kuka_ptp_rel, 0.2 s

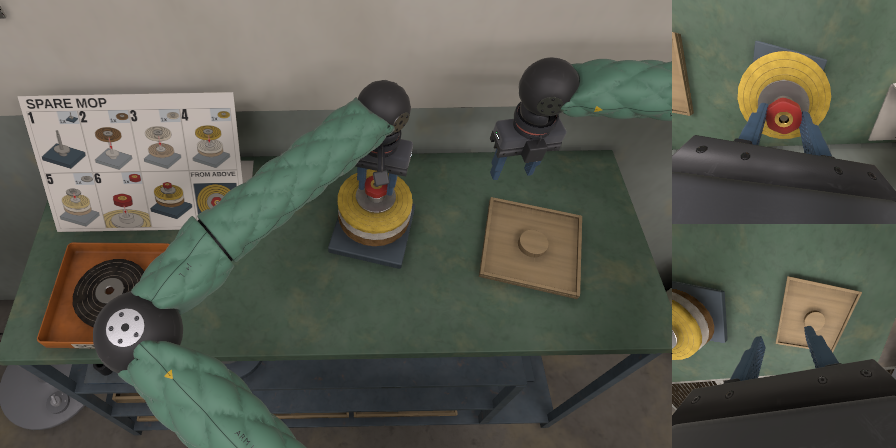R joints 130 46 -114 114 -64 85 -107, 668 -191 207, 0 0 -100, -20 -98 0, 56. L joints 102 32 -86 101 102 -98 -145, 751 49 169, 0 0 -100, 58 82 0, 44. Torso joints 454. Camera 196 329 1007, 50 -18 -85, -35 -94 -1

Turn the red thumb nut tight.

L: PTP_REL {A1 0.02, A2 -0.01, A3 0.02, A4 -0.04, A5 0.02, A6 -0.04, A7 -0.17}
L: GRIP(34.6)
